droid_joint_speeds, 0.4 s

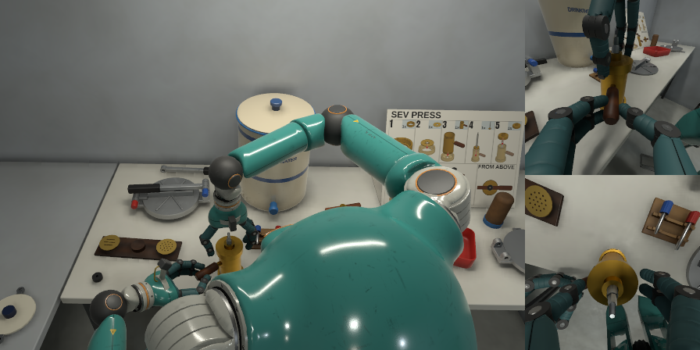R joints 93 30 -76 108 84 -87 -162, 356 29 120, 1 0 -100, -18 -98 0, 75, tips 0 -47 145, 12 46 147, -12 45 147. L joints 5 33 -5 118 -87 67 -155, 342 113 78, 18 -92 -35, -98 -19 -1, 12, tips 0 15 144, 12 -14 145, -12 -13 146. Torso joints 470. Base. Camera -262 311 906, 66 -40 -64, -51 -86 1

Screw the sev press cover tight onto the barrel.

[-0.01, 0.00, 0.01, -0.04, 0.04, -0.01, -0.05, 0.53, 0.000, 0.016, 0.000, 0.000, -0.016, 0.000, 0.000, -0.016, 0.000, 0.00, 0.00, 0.00, 0.00, 0.00, 0.00, 0.00, 1.00, 0.000, 0.000, 0.000, 0.000, 0.000, 0.000, 0.000, 0.000, 0.000, 0.000, 0.000, 0.000, 0.000]
